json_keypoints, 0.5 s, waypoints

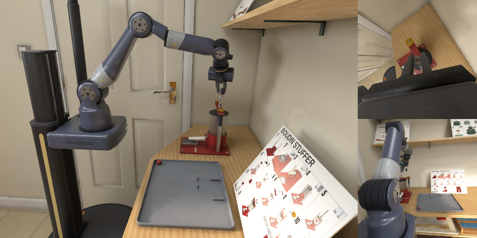R 651 114 309, 14 48 -87, 96 -28 0, 21. Base. Camera 507 -1006 546, -5 94 -33, 100 6 2
{"arm": {"points": [634.9, 56.3, 412.9, 631.9, 119.7, 309.1, 671.0, 108.3, 309.0]}, "base": [0.0, 0.0, 0.000]}

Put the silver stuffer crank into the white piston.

{"arm": {"points": [632.8, 56.3, 401.0, 639.9, 116.7, 297.1, 659.1, 111.1, 297.0]}, "base": [0.1, 0.1, 0.000]}
